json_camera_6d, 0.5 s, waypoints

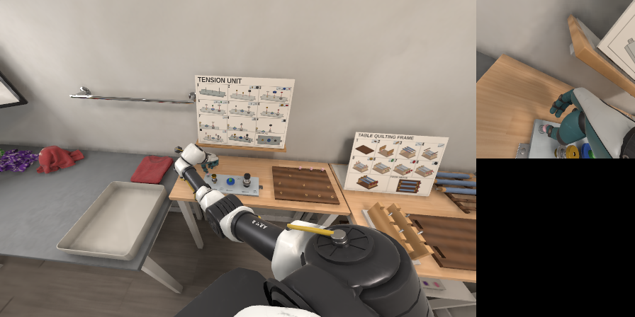R -160 56 862, -1 74 67, 40 -61 68, 22, tips 15 28 125, 23 65 125, 7 65 125, -10 40 66, -21 40 59. Base. Head -37 41. Camera 1483, 1 -74 -67
{"arm": {"position": [-0.160, 0.056, 0.862], "rotation": [-0.918, -0.277, 0.284, 0.397, -0.614, 0.682], "gripper": 0.022, "thumb": [0.015, 0.028, 0.125], "index": [0.023, 0.065, 0.125], "middle": [0.007, 0.065, 0.125], "ring": [-0.010, 0.040, 0.066], "little": [-0.021, 0.040, 0.059]}, "base": [0.000, 0.000, 0.000], "head": [-0.642, 0.719]}

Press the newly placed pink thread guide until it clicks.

{"arm": {"position": [-0.166, 0.078, 0.863], "rotation": [-0.918, -0.276, 0.285, 0.396, -0.616, 0.681], "gripper": 0.011, "thumb": [0.015, 0.035, 0.124], "index": [0.023, 0.061, 0.125], "middle": [0.007, 0.060, 0.125], "ring": [-0.010, 0.040, 0.066], "little": [-0.021, 0.040, 0.059]}, "base": [0.000, 0.000, 0.000], "head": [-0.642, 0.719]}
